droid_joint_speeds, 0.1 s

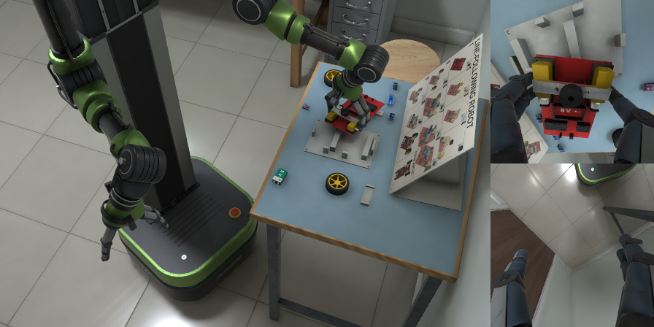R joints 12 -7 109 -41 -98 -99, 395 -359 1001, 0 0 -100, 17 99 0, 126, tips 0 -75 146, 12 74 147, -12 74 147. L joints 19 12 66 -7 -111 -17, 453 355 868, 11 -3 -99, -99 -6 -11, 93, tips 0 54 145, 12 -56 146, -12 -56 147. Torso joints 825. Base. Camera 1031 -566 2059, -45 40 -80, 71 71 -5

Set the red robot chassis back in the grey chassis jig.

[0.00, 0.00, 0.00, 0.00, 0.00, 0.00, 0.00, 0.000, 0.000, 0.000, 0.000, 0.000, 0.000, 0.000, 0.000, 0.000, 0.05, 0.05, -0.06, 0.35, -0.03, 0.62, 0.38, 0.000, 0.000, 0.000, 0.000, 0.000, 0.000, 0.000, 0.000, 0.000, 0.000, 0.000, 0.000, 0.00]
